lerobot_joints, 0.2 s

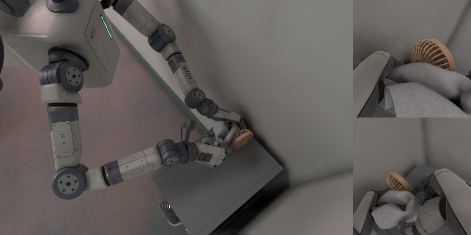R joints 21 67 -36 107 49 -31 80, 506 -227 96, 29 65 -71, 91 -41 -1, 35, tips 15 13 124, 15 81 125, 6 43 75, -10 40 67, -21 39 60. L joints 47 -10 -74 50 165 39 -49, 567 -192 16, 34 -69 -64, -92 -39 -7, 22, tips 15 -21 125, 15 -72 126, 6 -45 63, -10 -43 56, -22 -41 51. Torso joints 378. Camera 440 -467 855, -12 38 -92, 99 13 -7
{"right_j1.pos": 21.0, "right_j2.pos": 67.3, "right_j3.pos": -35.8, "right_j4.pos": 107.1, "right_j5.pos": 49.1, "right_j6.pos": -30.7, "right_j7.pos": 79.9, "right_grip.pos": 36, "right_thumb_x.pos": 15.2, "right_thumb_y.pos": 12.6, "right_thumb_z.pos": 124.2, "right_index_x.pos": 15.0, "right_index_y.pos": 80.7, "right_index_z.pos": 125.2, "right_middle_x.pos": 6.1, "right_middle_y.pos": 43.5, "right_middle_z.pos": 74.7, "right_ring_x.pos": -9.8, "right_ring_y.pos": 40.4, "right_ring_z.pos": 66.6, "right_little_x.pos": -21.3, "right_little_y.pos": 39.2, "right_little_z.pos": 59.9, "left_j1.pos": 47.4, "left_j2.pos": -10.2, "left_j3.pos": -73.6, "left_j4.pos": 49.5, "left_j5.pos": 164.9, "left_j6.pos": 38.5, "left_j7.pos": -48.6, "left_grip.pos": 23, "left_thumb_x.pos": 14.9, "left_thumb_y.pos": -21.1, "left_thumb_z.pos": 124.5, "left_index_x.pos": 14.8, "left_index_y.pos": -71.7, "left_index_z.pos": 125.5, "left_middle_x.pos": 6.4, "left_middle_y.pos": -44.9, "left_middle_z.pos": 62.8, "left_ring_x.pos": -10.5, "left_ring_y.pos": -42.6, "left_ring_z.pos": 55.8, "left_little_x.pos": -21.9, "left_little_y.pos": -41.5, "left_little_z.pos": 51.2, "t1.pos": 378.3}

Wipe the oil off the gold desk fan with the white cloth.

{"right_j1.pos": 21.2, "right_j2.pos": 64.9, "right_j3.pos": -36.0, "right_j4.pos": 106.3, "right_j5.pos": 46.8, "right_j6.pos": -31.6, "right_j7.pos": 80.4, "right_grip.pos": 36, "right_thumb_x.pos": 15.3, "right_thumb_y.pos": 12.4, "right_thumb_z.pos": 124.2, "right_index_x.pos": 15.7, "right_index_y.pos": 80.9, "right_index_z.pos": 125.3, "right_middle_x.pos": 6.1, "right_middle_y.pos": 43.5, "right_middle_z.pos": 73.8, "right_ring_x.pos": -9.8, "right_ring_y.pos": 40.3, "right_ring_z.pos": 65.6, "right_little_x.pos": -21.4, "right_little_y.pos": 38.4, "right_little_z.pos": 59.2, "left_j1.pos": 47.3, "left_j2.pos": -10.2, "left_j3.pos": -73.6, "left_j4.pos": 49.4, "left_j5.pos": 164.8, "left_j6.pos": 38.5, "left_j7.pos": -48.6, "left_grip.pos": 7, "left_thumb_x.pos": 17.8, "left_thumb_y.pos": -55.6, "left_thumb_z.pos": 113.0, "left_index_x.pos": 19.7, "left_index_y.pos": -38.8, "left_index_z.pos": 113.2, "left_middle_x.pos": 6.4, "left_middle_y.pos": -44.9, "left_middle_z.pos": 62.7, "left_ring_x.pos": -10.7, "left_ring_y.pos": -42.8, "left_ring_z.pos": 55.4, "left_little_x.pos": -21.1, "left_little_y.pos": -40.6, "left_little_z.pos": 52.0, "t1.pos": 378.3}
